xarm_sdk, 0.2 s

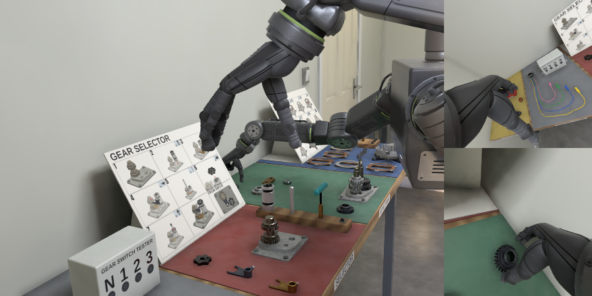R 614 -467 35, 0 0 -100, 100 1 0, 64, tips 13 1 105, 20 77 105, 5 77 105, -8 34 56, -18 33 50. L 347 449 397, 0 0 -100, -100 0 0, 81, tips 13 10 103, 18 -89 104, 3 -90 105, -11 -90 102, -24 -88 86. Base. Camera 250 941 514, 26 -93 -24, -97 -25 -6
right.set_servo_cartesian([614.3, -467.3, 35.4, 179.9, 0.2, 90.7])
right.set_gripper_position(677)
right.move_thumb(12.6, 0.5, 104.8)
right.move_index(20.3, 77.3, 105.3)
right.move_middle(5.2, 77.4, 105.1)
right.move_ring(-8.4, 34.0, 55.8)
right.move_little(-18.1, 32.9, 50.1)
left.set_servo_cartesian([347.2, 449.4, 396.6, 179.9, -0.1, -90.0])
left.set_gripper_position(850)
left.move_thumb(12.6, 10.4, 103.3)
left.move_index(17.7, -89.1, 104.2)
left.move_middle(3.3, -89.6, 105.2)
left.move_ring(-10.6, -90.1, 102.1)
left.move_little(-23.7, -87.9, 85.7)
base.move(0.0, 0.0, 0.0)

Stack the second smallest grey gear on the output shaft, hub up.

right.set_servo_cartesian([614.7, -466.6, 24.6, 179.9, 0.2, 90.8])
right.set_gripper_position(617)
right.move_thumb(12.6, 4.0, 104.8)
right.move_index(20.3, 74.3, 105.3)
right.move_middle(5.2, 74.4, 105.1)
right.move_little(-17.9, 32.9, 50.2)
left.set_servo_cartesian([347.5, 449.6, 396.5, 180.0, -0.1, -90.0])
base.move(-0.1, -0.1, 0.0)
